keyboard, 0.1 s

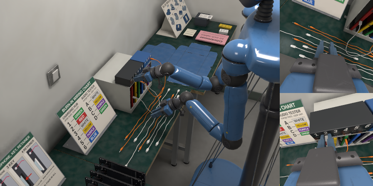R -26 1157 1613, -77 53 35, 42 0 91, 11. L 73 1266 1419, -75 64 17, 22 0 98, 20. Base. Camera 1395, 0 62 79, 100 1 0

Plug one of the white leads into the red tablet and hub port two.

R> s1 z15
